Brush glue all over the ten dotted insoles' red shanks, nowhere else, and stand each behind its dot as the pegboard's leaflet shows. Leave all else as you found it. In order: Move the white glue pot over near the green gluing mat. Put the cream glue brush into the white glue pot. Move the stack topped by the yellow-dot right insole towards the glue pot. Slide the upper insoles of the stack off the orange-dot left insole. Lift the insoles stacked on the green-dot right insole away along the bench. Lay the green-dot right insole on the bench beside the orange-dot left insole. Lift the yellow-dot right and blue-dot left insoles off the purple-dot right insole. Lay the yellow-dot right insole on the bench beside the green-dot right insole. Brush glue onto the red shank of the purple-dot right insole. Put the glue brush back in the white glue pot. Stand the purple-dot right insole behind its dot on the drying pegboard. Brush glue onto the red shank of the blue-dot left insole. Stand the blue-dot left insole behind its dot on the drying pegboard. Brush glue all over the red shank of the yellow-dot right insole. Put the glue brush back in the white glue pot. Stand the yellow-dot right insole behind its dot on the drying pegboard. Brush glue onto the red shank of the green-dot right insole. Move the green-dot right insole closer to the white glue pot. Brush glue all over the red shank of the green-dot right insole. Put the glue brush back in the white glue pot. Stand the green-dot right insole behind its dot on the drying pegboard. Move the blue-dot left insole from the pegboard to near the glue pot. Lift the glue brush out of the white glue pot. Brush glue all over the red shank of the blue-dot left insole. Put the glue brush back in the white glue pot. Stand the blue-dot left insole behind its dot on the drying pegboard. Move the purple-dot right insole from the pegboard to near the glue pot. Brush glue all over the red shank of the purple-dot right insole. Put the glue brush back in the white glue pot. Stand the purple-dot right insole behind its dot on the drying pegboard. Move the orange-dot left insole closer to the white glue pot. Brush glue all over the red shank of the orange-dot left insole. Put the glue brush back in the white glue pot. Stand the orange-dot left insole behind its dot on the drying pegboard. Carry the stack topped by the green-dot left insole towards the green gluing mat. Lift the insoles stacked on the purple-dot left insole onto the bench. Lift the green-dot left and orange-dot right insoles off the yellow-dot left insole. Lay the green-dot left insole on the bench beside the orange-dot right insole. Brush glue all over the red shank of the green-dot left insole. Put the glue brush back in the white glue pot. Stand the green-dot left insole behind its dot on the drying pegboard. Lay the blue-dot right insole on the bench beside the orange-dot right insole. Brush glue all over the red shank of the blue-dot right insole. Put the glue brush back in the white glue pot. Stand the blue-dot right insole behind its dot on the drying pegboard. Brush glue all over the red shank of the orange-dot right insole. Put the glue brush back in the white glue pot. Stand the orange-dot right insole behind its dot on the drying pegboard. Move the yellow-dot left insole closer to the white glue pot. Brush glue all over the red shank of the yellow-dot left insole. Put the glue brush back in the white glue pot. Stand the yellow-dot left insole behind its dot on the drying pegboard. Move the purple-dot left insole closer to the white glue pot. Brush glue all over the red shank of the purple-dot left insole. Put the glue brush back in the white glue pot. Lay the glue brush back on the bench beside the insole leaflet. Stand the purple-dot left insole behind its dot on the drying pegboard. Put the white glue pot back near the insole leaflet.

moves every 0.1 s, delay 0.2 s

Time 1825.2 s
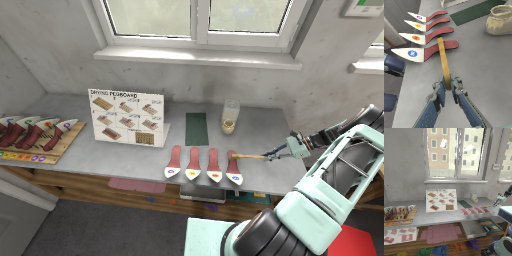C549 R598683358425566499506509599013e610574311 E506549

R502504511497501500500
R504504517498500500500
R508504519498500500500
R512504517
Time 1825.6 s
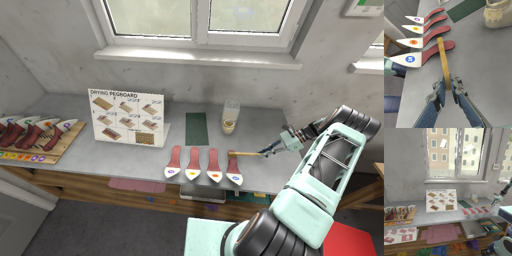C549 R597685363426566490505521598013e605581318 E506549

R510504515500500499500
R505503514
R502503514
R501503511501501500500
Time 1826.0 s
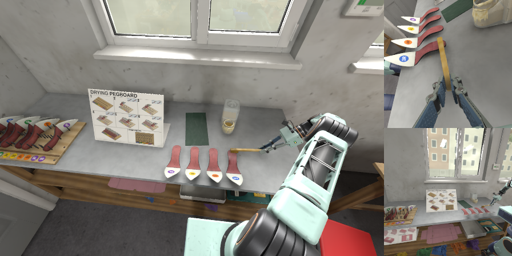C549 R601687370426567488505523597013e604593321 E506549

R497496496
R492489479501500500500
R489488467503500499500
R488493463504500499500
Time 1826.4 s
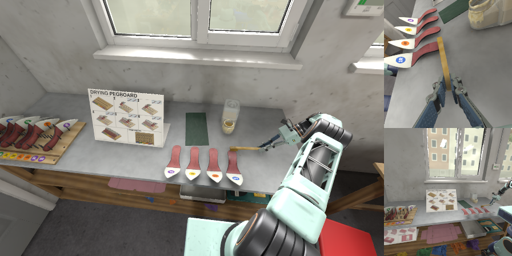C549 R600687372426566489505522597013e603596321 E506549

R492498476
R498502497498499500500
R501505512496498500500
R503506518497499500500
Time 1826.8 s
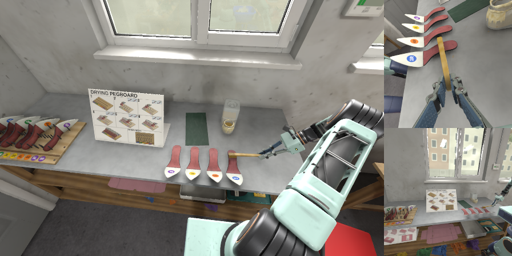C549 R596684360427568493507518598013e606575317 E506549

R508505518
R513504517499501499500
R511503516
R506503515
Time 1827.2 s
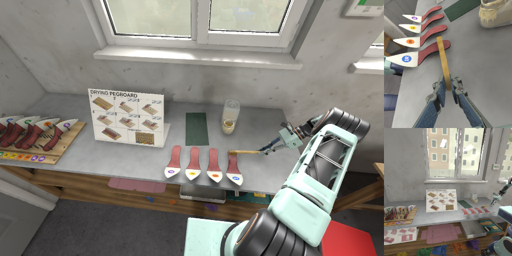C549 R599686367427568489505522597013e604585320 E506549

R502504513
R501503512501500500500
R497497498
R492490480
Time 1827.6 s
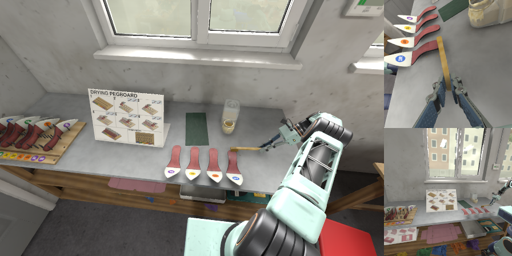C549 R601687373428568488506523597013e603596322 E506549

R489488466503500499500
R488492462505500499500
R492498476502499500500
R498502497498499500500
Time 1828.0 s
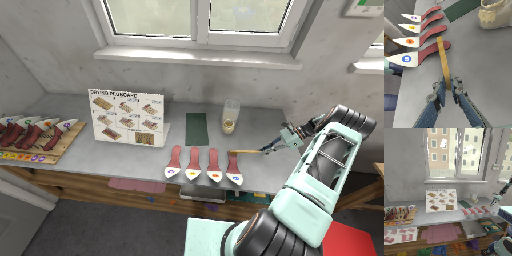C549 R598684363428569491506519598013e604581319 E506549

R501505512496499500500
R503505517497500500500
R508504518498500499500
R513504518499500499500
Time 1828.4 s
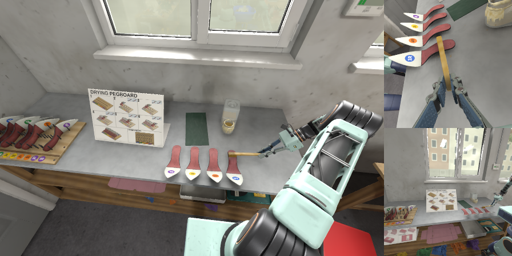C549 R597685363428569489505521598013e604578318 E506549

R511504516
R505504513
R502503513
R501503513501500499500
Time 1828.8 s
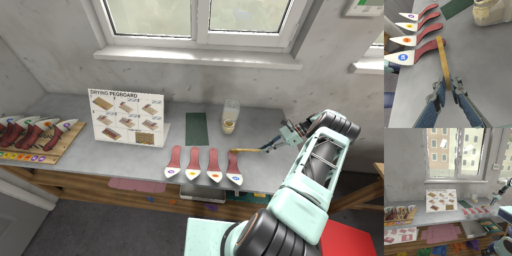C549 R601686370429569488505523597013e603590321 E506549

R497497499
R491490480
R489488466503500500500
R488492461504500500500e508449481
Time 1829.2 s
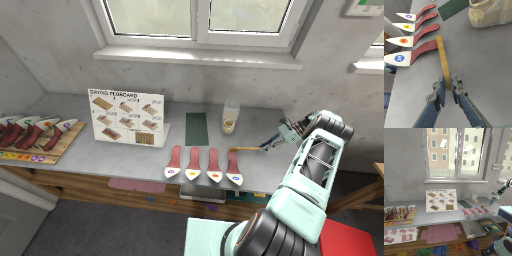C549 R600686371429570488505522597013e602593322 E506549

R492498476
R498502496498499500500
R501505512496499499500
R503505518497500499500
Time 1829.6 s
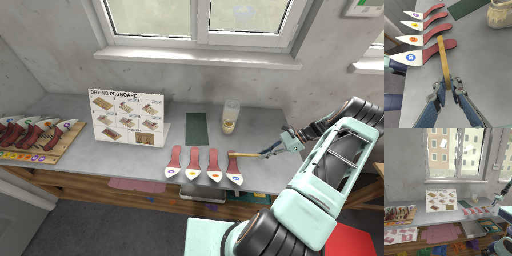C549 R596683360429570492506518598013e605573317 E506549

R508504518498500499500
R513504517
R511504516499500500500
R506503514
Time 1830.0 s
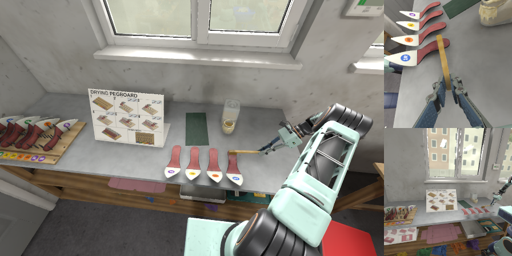C549 R599685367430571487505522597013e603581320 E506549

R502504513501500499500
R501503512
R497497498
R492490479
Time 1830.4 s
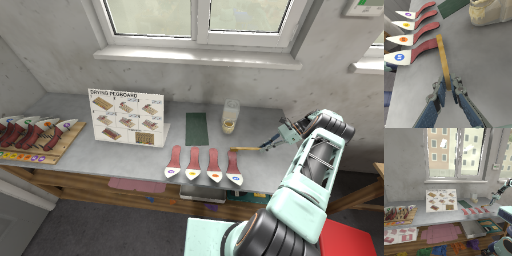C549 R601687372431571487505523597013e602592322 E506549

R489488467503500500500
R488492462505500500500
R492498476502500500500
R498502497498499500500
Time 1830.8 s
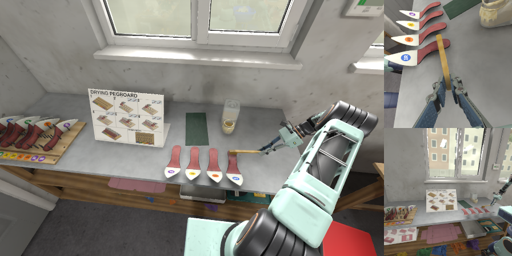C549 R598684363431572490506519598013e603579320 E506549

R501505512496499500500
R503505518497500499500
R508504518498500499500
R513504517
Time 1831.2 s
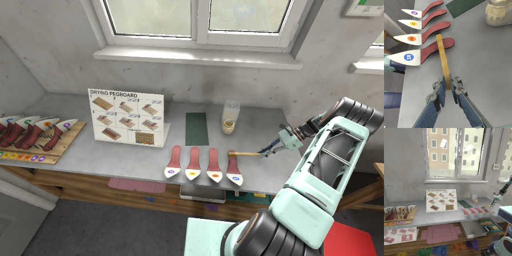C549 R596684362431572488505521598013e603575319 E506549

R511504516
R506503514
R502503513500500499500
R501504512501500499500
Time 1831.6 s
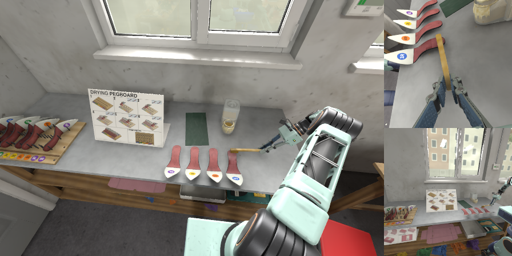C549 R601686370432572487505523597013e602586322 E506549

R497498498
R492489479503501500500
R493487477
R496493488
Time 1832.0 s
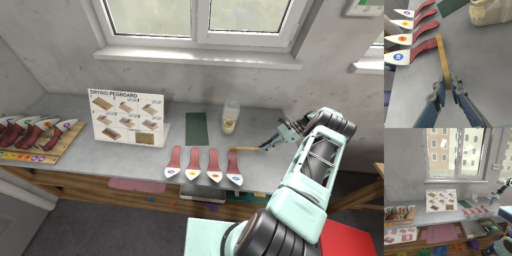C549 R600686371432573488505521598013e601589322 E506549

hold
R500501501499499500500
hold
R500500499
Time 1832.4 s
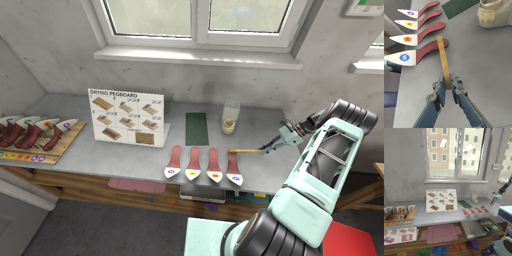C549 R599683366432573489506520598013e602578320 E506549

R497500490501500500500
R492499477503500500500
R493499480502500499500
R497502495498499499500
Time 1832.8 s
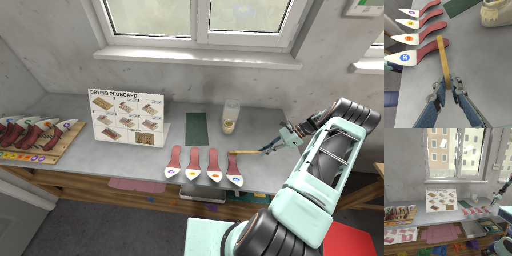C549 R598684365432573489506520598013e602576319 E506549

R501505509496499500500
R502505517496500500500
R507503518
R512504517499500499500
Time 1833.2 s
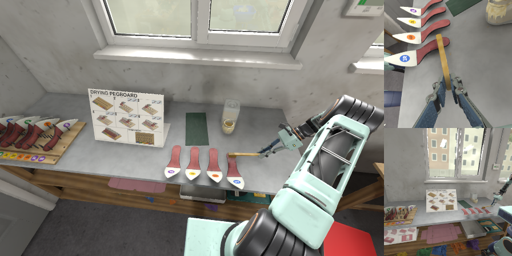C549 R597684361433573488505520598013e602574319 E506549

R511504516
R506504515
R503503514
R502503513501500499500
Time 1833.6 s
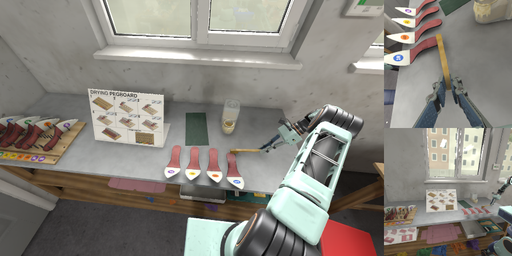C549 R601686370434574486505523597013e601584322 E506549

R498498500
R492490481
R489488467503500500500
R487491461505500500500
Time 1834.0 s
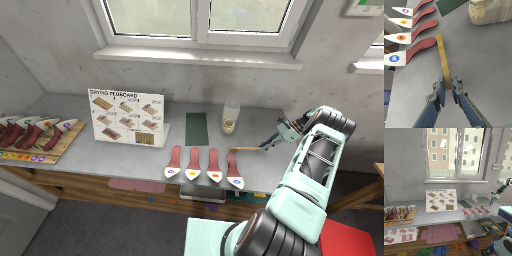C549 R601687373434574486505522597013e601588323 E506549

R491497474
R497502495498499500500
R501505511496499500500
R503505518496500500500
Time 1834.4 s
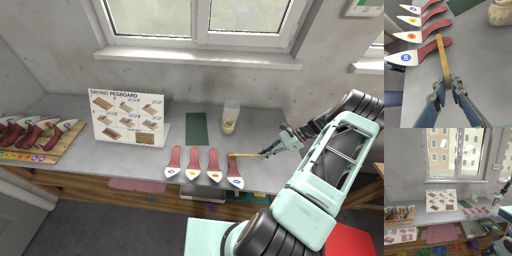C549 R596683360434575491506517598013e602569318 E506549

R507504518498500499500
R512504517499500499500
R512504516
R507504514
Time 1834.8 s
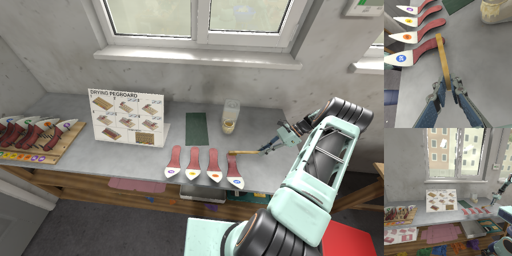C549 R598685366435575486505522597013e601577322 E506549

R503503514
R501503513501500499500
R497498500
R492490481
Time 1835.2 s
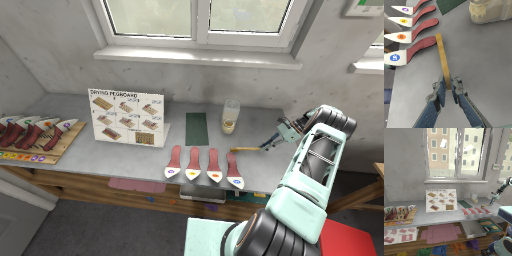C549 R601686372435575486505523597013e600587323 E506549

R489488467503500500500
R487492461504500500500
R491497474
R497502496498499500500
